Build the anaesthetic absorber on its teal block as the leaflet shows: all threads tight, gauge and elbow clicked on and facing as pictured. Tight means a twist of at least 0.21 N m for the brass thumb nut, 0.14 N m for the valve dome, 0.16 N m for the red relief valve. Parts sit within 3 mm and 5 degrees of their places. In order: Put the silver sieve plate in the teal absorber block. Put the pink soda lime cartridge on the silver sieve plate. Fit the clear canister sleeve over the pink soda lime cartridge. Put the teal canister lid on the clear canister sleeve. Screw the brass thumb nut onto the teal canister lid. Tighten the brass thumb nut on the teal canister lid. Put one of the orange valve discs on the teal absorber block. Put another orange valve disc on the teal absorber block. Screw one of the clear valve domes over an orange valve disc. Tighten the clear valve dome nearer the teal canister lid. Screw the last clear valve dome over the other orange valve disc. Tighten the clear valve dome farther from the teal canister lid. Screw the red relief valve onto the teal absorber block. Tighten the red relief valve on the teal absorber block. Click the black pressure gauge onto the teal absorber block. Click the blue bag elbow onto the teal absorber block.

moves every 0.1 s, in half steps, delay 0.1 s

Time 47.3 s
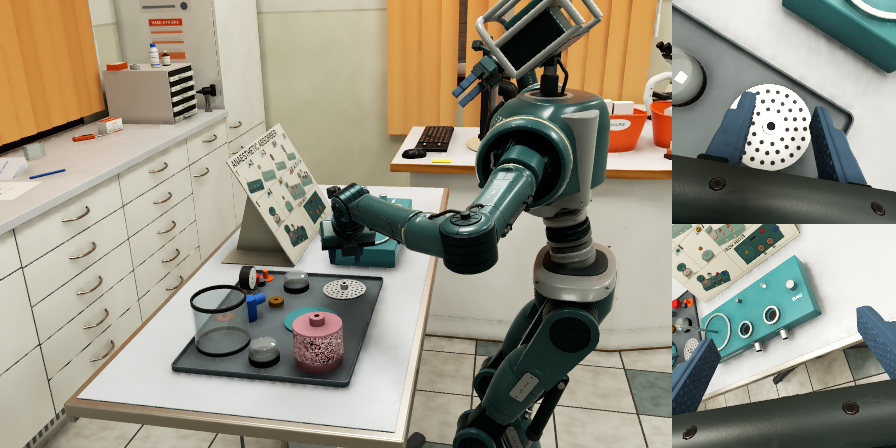C521 R577589701426567495530540587110e644617732 L496652578491580560599500514044e547606486

L498522499
L495540496
L495548496
L497548497
L500544497
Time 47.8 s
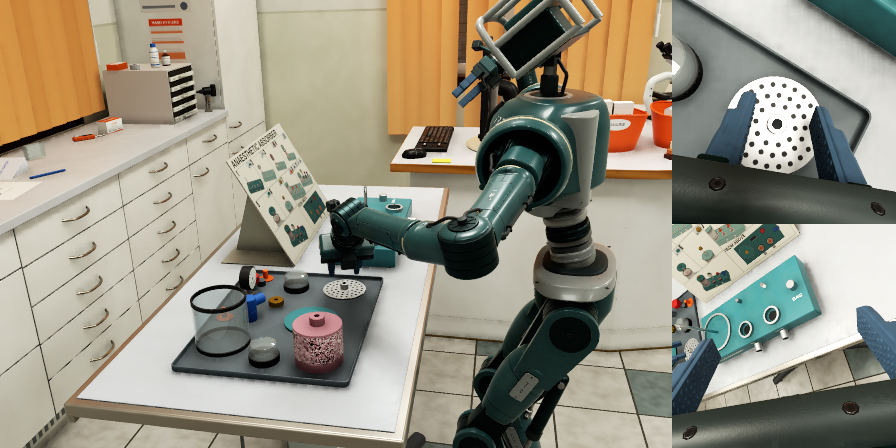C521 R577589701426567495530540587110e644617732 L495662578492580559599500514044e547609487

L500534500
L500520500
hold
hold
L500500500
L500500500501500498488
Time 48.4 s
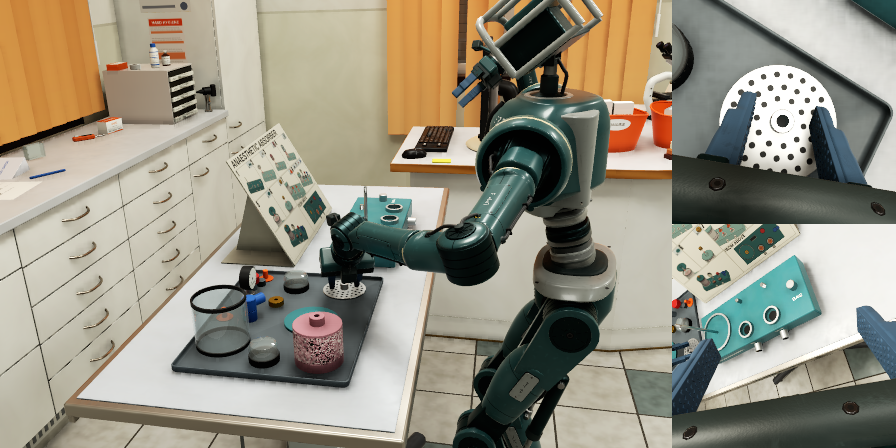C521 R577589701426567495530540587110e644617732 L495666578491580559599500514044e547611487

L500500497
hold
hold
hold
L500500500500500500468
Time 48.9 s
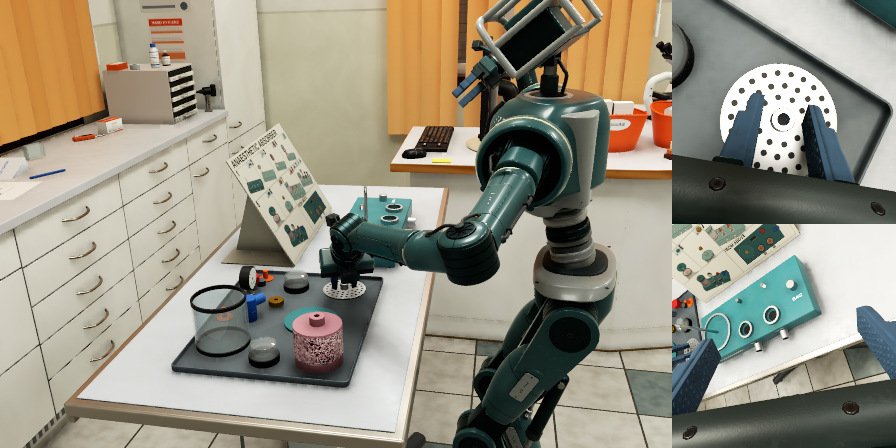C521 R577589701426567495530540587110e644617732 L495666577492580560599500514032e547611487

hold
hold
hold
hold
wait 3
L500476500
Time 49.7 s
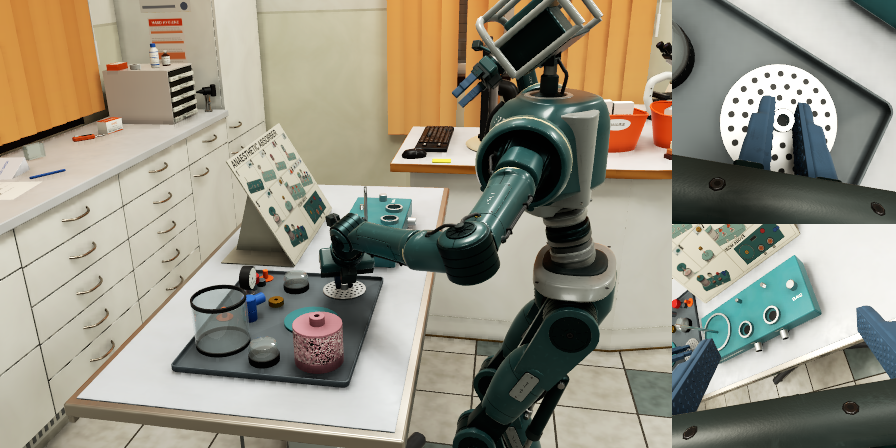C521 R577589701426567495530540587110e644617732 L495666577492580560599500514016e547611487

L500450500
L500424503
L502408507
L503402513
L505404522500500500500
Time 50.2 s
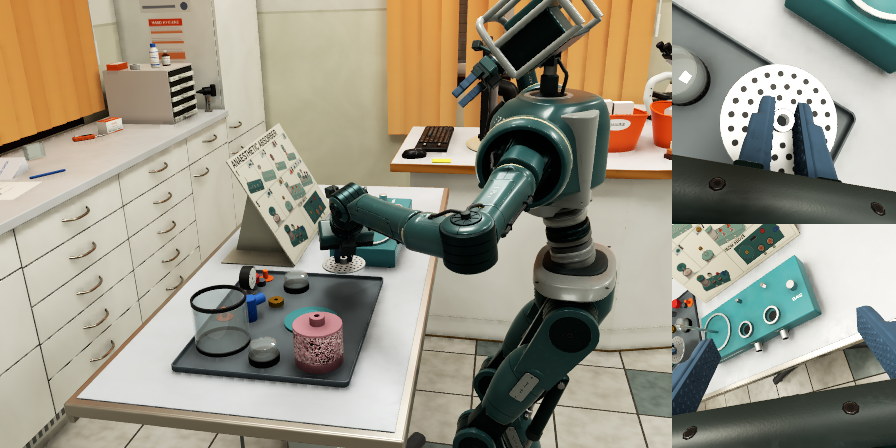C521 R577589701426567495530540587110e644617732 L496646579492580560599500514016e546606486

L510410539
L513418554
L517434571
L521448582
L525454587
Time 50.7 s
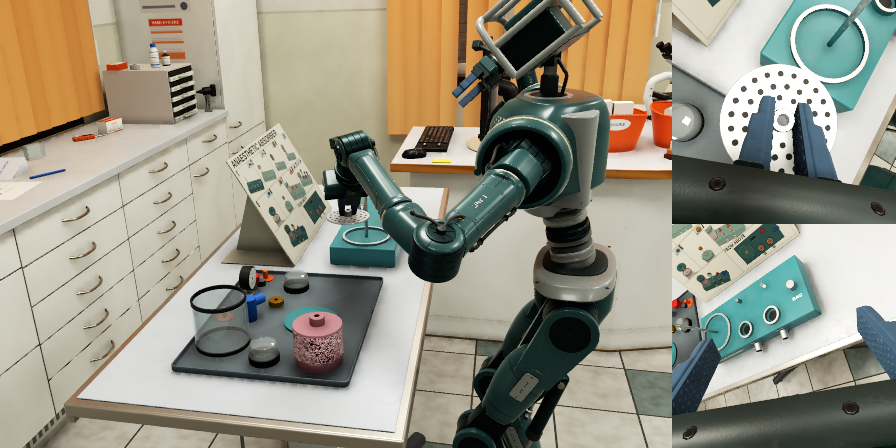C521 R577589701426567495530539587110e644617732 L501624597492580560599500514016e531615500

L526456588
L526456588
L524456589
L523462586
L523472580
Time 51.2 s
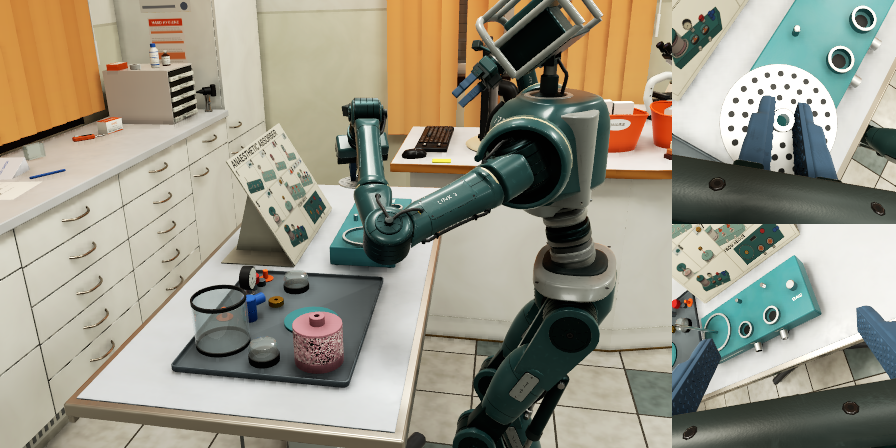C521 R577589701426567495530539587110e644617732 L508613621492580559599500514016e514615526

L515498551
L508524522
L502522504
L500508500
hold
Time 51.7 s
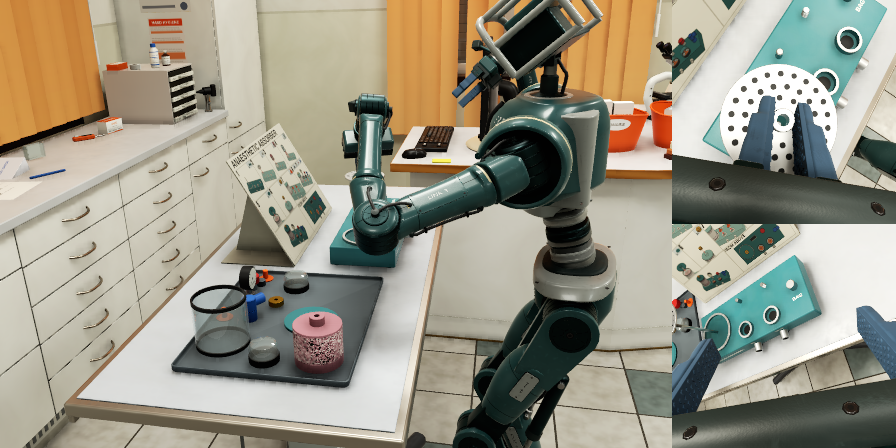C521 R577589701426567495530539587110e644617732 L510616626492580560599500514016e513616532

hold
L500514497
L501526496
L503526497
L500520500
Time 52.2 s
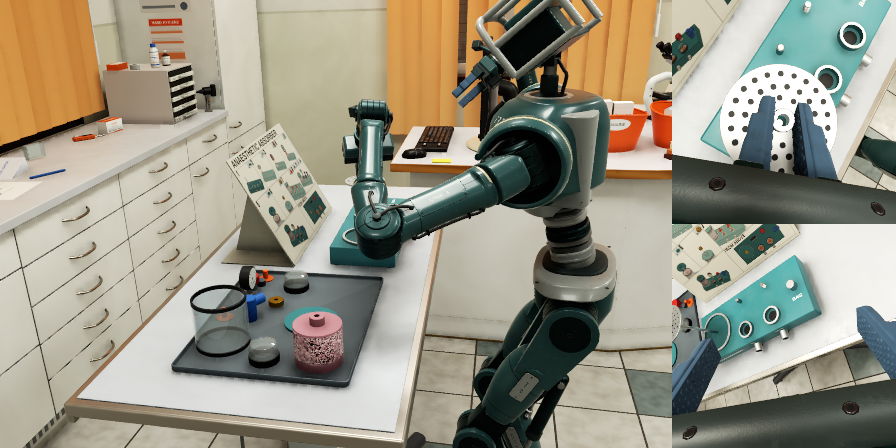C521 R577589701426567495530540587110e644617732 L510620625492580560599500514016e514618530

L498516499
L500516500
hold
L500502500
hold
